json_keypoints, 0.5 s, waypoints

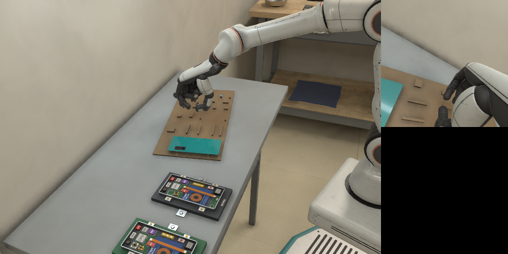R 649 174 53, -3 10 -99, 97 24 0, 6, tips 24 47 155, 25 87 157, 9 62 105, -14 57 93, -31 55 84. Base. Camera -74 927 706, 58 -58 -57, -74 -67 -5
{"arm": {"points": [652.2, 161.5, 172.2, 636.2, 170.4, 52.9, 661.4, 176.7, 52.8], "thumb": [24.5, 47.0, 155.1], "index": [25.0, 86.6, 156.9], "middle": [9.1, 61.9, 104.7], "ring": [-14.2, 57.1, 93.4], "little": [-30.7, 55.1, 84.4]}, "base": [0.0, 0.0, 0.000]}

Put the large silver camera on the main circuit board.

{"arm": {"points": [712.6, 72.1, 155.0, 697.6, 80.0, 35.5, 723.0, 86.0, 35.5], "thumb": [24.6, 46.4, 155.1], "index": [24.8, 86.1, 156.6], "middle": [8.7, 62.3, 104.6], "ring": [-14.3, 57.1, 93.5], "little": [-29.8, 55.4, 84.0]}, "base": [0.2, 0.2, 0.000]}
